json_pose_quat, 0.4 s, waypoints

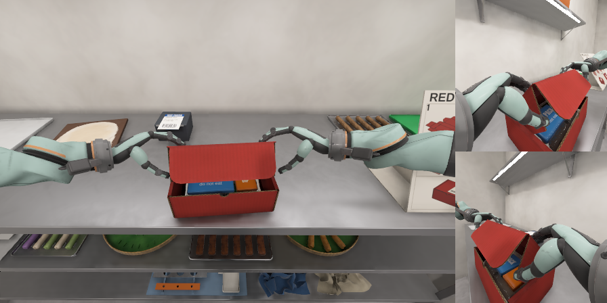R 544 -103 1013, -13 78 -61, 81 44 39, 67, tips 10 1 104, 18 80 105, 3 82 105. L 527 123 1014, -1 -80 -60, -87 30 -38, 64, tips 12 -3 105, 18 -80 106, 4 -80 105. Base. Head 0 24. Camera 215 0 1281, 79 0 -62, 0 -100 0
{"right": {"position": [0.544, -0.103, 1.013], "rotation": [0.254, -0.387, -0.809, -0.362], "gripper": 0.067, "thumb": [0.010, 0.001, 0.104], "index": [0.018, 0.080, 0.105], "middle": [0.003, 0.082, 0.105]}, "left": {"position": [0.527, 0.123, 1.014], "rotation": [0.231, 0.450, -0.774, 0.381], "gripper": 0.064, "thumb": [0.012, -0.003, 0.105], "index": [0.018, -0.080, 0.106], "middle": [0.004, -0.080, 0.105]}, "base": [0.000, 0.000, 0.000], "head": [0.002, 0.421]}

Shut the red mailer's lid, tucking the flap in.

{"right": {"position": [0.543, -0.106, 1.030], "rotation": [0.358, -0.415, -0.787, -0.284], "gripper": 0.064, "index": [0.018, 0.079, 0.105], "middle": [0.004, 0.073, 0.105]}, "left": {"position": [0.526, 0.124, 1.030], "rotation": [0.334, 0.476, -0.752, 0.312], "index": [0.018, -0.079, 0.106], "middle": [0.004, -0.079, 0.105]}}
